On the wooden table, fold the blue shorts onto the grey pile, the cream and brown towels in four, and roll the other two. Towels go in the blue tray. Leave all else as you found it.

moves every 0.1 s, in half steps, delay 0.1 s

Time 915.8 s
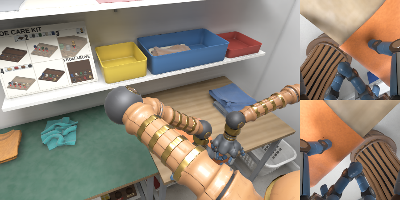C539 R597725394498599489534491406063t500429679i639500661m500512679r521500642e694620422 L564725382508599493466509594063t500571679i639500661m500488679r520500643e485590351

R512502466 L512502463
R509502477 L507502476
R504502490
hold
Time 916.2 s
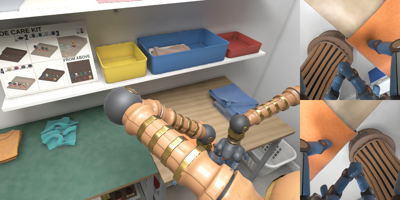C539 R599725389498599489534491406063t500429678i639500661m500512679r521500642e696621421 L566725377508599493466510594063t500571679i639500661m500488679r520500643e485590350

hold
hold
hold
hold
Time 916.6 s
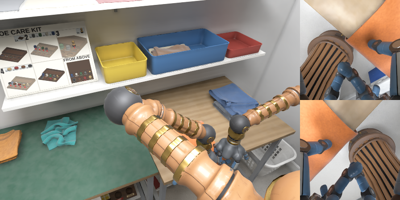C539 R599725389498599489534491406063t500429678i639500661m500512679r521500642e696621421 L566725377508599493466510594063t500571679i639500661m500488679r520500643e485590350

hold
hold
hold
hold
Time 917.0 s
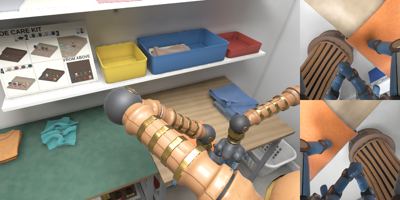C539 R599725389498599489534490406063t500429678i639500661m500512679r521500642e696621421 L566725377508599493466510594063t500571679i639500661m500488679r520500643e485590350

hold
hold
hold
hold
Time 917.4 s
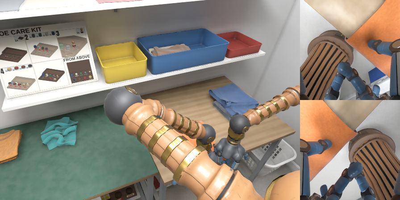C539 R599725389498599489534490406063t500429678i639500661m500512679r521500642e696621421 L566725377508599493466510594063t500571679i639500661m500488679r520500643e485590350

hold
hold
R494472517500500500500 L494472517500500500500
R485448539 L485446539501500501500
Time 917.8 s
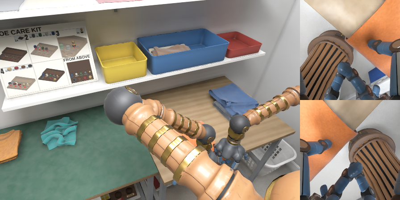C539 R599724389498599489534490406063t500429679i639500661m500512679r521500642e696621421 L566724377508599493466510594063t500570679i639500661m500488679r520500643e485590350

R478456561501500499500 L478456558e503470497
R474478573 L475480572e503494503
R471490579 L472490580e504510507
R471492579 L471492579e506512509
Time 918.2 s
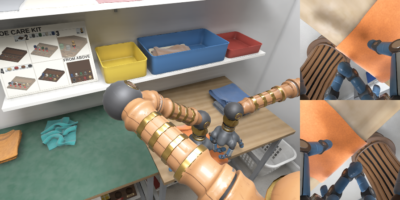C539 R594716404499599490534491406062t500430679i639500661m500512679r521500642e694615422 L561716391508599493466509594062t500570679i639500661m500488679r520500643e485585349

R472490577 L472490577e508516511
R474488576 L474488576e510518513
R474490576 L474490576e511522514
R474490576 L472490577e514524517
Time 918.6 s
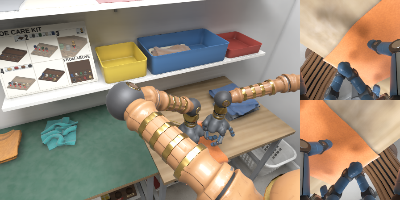C539 R587714422499599489534490406062t500430679i639500661m500512679r521500642e689614423 L554714409508599492466510594062t500570679i639500661m500488679r520500643e486587352

R474490579 L471490579e520520520
R472492577 L474492576e522526523
R474496570 L477496570e524532524
R477500565 L475502566e525528523
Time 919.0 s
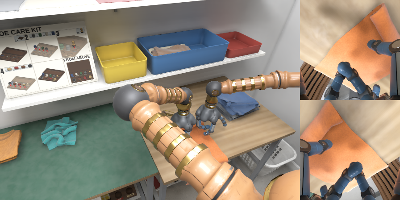C539 R581713439499599489534490407062t500430679i639500661m500512679r521500642e681614424 L548713427508599492466510594062t500570679i639500661m500488679r520500643e490592355

R479506562 L478508563e529532524
R478508563e452514497 L478506563e529534527
R477506565e442512495 L478504563e534538529
R479504559e448516492 L478506558e536536526
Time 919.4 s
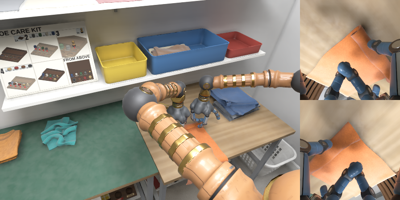C539 R575714454499599489534490407062t500430679i639500661m500512679r521500642e671616423 L542714442508599492466510594062t500570679i639500661m500488679r520500643e496598361

R488504534e466514494 L488504534
R497500508e486502497 L498498510
hold
hold
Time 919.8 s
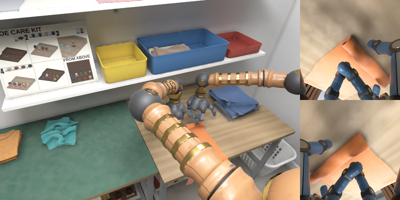C539 R573715461499599490534491406062t500430679i639500661m500512679r521500642e665617423 L540715449508599493466510594062t500570679i639500661m500488679r520500643e500602364

hold
hold
R500500500
R500500500
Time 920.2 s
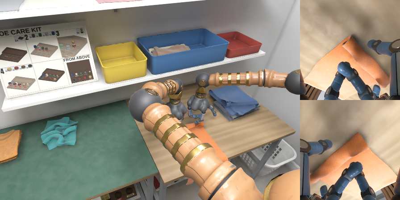C539 R573715461498600490534491406062t500430679i639500661m500512679r521500642e665617423 L540715449508599493466509594062t500570679i639500661m500488679r520500643e500602364

hold
hold
R500506497 L500506503
R500514497501500501500 L497514508
R500518497 L496518510503500500500
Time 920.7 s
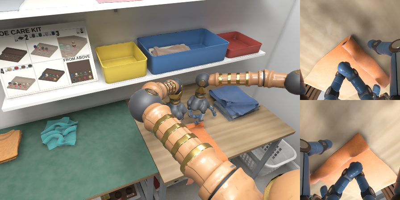C539 R573716461499600490534491406062t500430679i639500661m500512679r521500642e665618423 L540716449508599493466509594062t500570679i639500661m500488679r520500643e500602364

R503518497 L497518508
R503520497 L499520504
R501522499 L500520500
R500522497 L503522497
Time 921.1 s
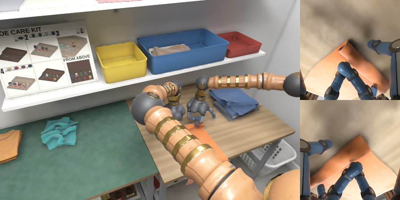C539 R573721461498600490534492406062t500430679i639500661m500512679r521500642e664621422 L539720451508600494466508594062t500570679i639500661m500488679r520500643e502607365

R500520497 L501522499e517518509
R500512497 L500512497
hold
hold
